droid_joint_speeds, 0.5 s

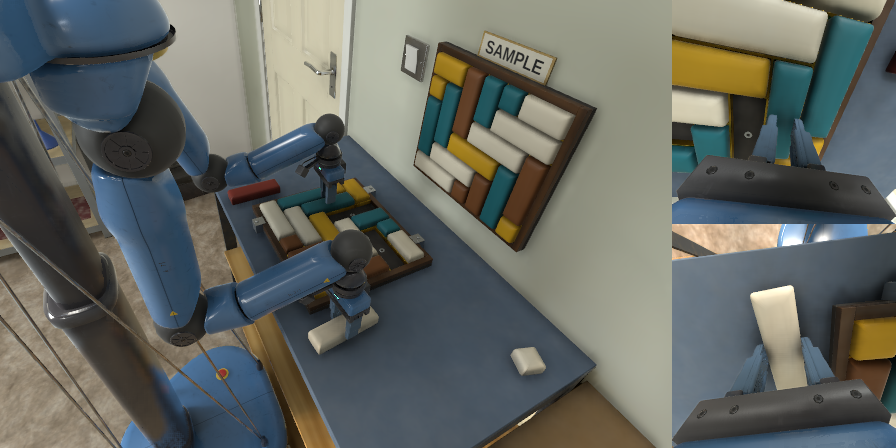R joints 11 -9 124 0 -115 -17, 357 -271 33, 0 1 -100, -10 100 1, 48. L joints -16 15 101 -5 -115 15, 503 111 65, 5 7 -100, -1 100 7, 22. Torso joints 832. Base. Camera 99 -677 741, 36 66 -66, 89 -45 4

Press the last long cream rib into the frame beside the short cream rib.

[0.00, 0.00, 0.00, 0.00, 0.00, 0.00, 0.59, 0.08, 0.01, -0.02, 0.16, 0.00, -0.02, 0.77, 0.000, 0.000, 0.000, 0.000]
